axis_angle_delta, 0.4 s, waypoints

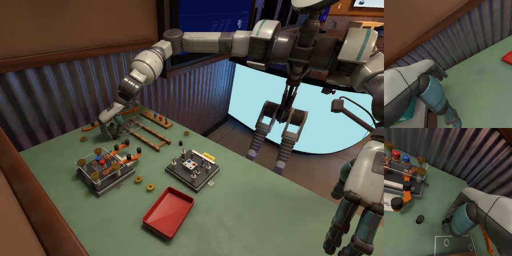R 728 -641 26, 0 1 -100, 87 -50 0, 5, tips 21 39 154, 24 74 156, 9 54 92. L 811 219 241, 1 -1 -100, -100 0 -1, 119, tips 21 14 152, 30 -130 154, 6 -130 154. Base. Camera 1167 80 600, -70 -43 -56, -55 84 4

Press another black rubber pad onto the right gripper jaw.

right position: 0.0 0.0 0.0; gripper: 0.0; thumb: 0.2 2.1 -0.7; index: 0.3 -2.0 -0.8; middle: 0.0 0.0 -0.4
left position: 0.0 0.0 0.0; rotation: 0.65 0.70 0.30 0.4
base: -0.1 0.0 0.0
